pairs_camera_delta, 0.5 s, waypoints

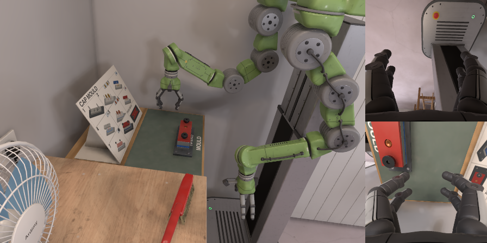R -67 -80 1214, -9 84 53, -100 -7 -6, 61, tips 19 -38 147, 18 38 147, -18 38 147, -18 -38 147. L 260 342 1061, 8 85 53, 0 -53 85, 126, tips 18 74 147, 18 -74 147, -18 -74 147, -18 74 147. Base. Camera 1520, 10 -84 -53

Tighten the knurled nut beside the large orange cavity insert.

done
